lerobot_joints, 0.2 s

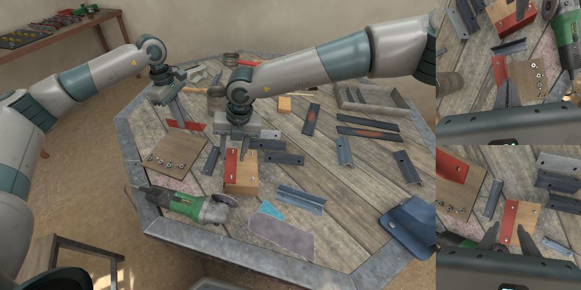R joints 107 8 -114 102 -78 63 81, 537 50 108, 2 4 -100, 13 -99 -4, 52. L joints 75 46 -67 97 -91 94 -53, 631 249 138, 0 -21 -98, -98 22 -5, 3. Torso joints 611. Base. Head 11 47. Camera 135 18 598, 66 13 -74, 20 -98 0
{"right_j1.pos": 107.0, "right_j2.pos": 8.1, "right_j3.pos": -114.3, "right_j4.pos": 102.3, "right_j5.pos": -78.2, "right_j6.pos": 63.5, "right_j7.pos": 80.9, "right_grip.pos": 40, "left_j1.pos": 75.5, "left_j2.pos": 45.8, "left_j3.pos": -66.9, "left_j4.pos": 97.4, "left_j5.pos": -91.0, "left_j6.pos": 94.3, "left_j7.pos": -53.1, "left_grip.pos": 3, "t1.pos": 611.2, "forward.pos": 0.0, "left.pos": 0.0, "turn_left.pos": 0.0, "pan.pos": 11.4, "tilt.pos": 47.0}

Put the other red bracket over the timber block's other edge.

{"right_j1.pos": 107.6, "right_j2.pos": 18.3, "right_j3.pos": -108.9, "right_j4.pos": 107.5, "right_j5.pos": -77.7, "right_j6.pos": 59.2, "right_j7.pos": 66.2, "right_grip.pos": 43, "left_j1.pos": 71.6, "left_j2.pos": 47.9, "left_j3.pos": -58.8, "left_j4.pos": 99.4, "left_j5.pos": -79.6, "left_j6.pos": 85.6, "left_j7.pos": -51.0, "left_grip.pos": 0, "t1.pos": 611.6, "forward.pos": -0.2, "left.pos": 0.1, "turn_left.pos": 0.0, "pan.pos": 11.3, "tilt.pos": 47.1}
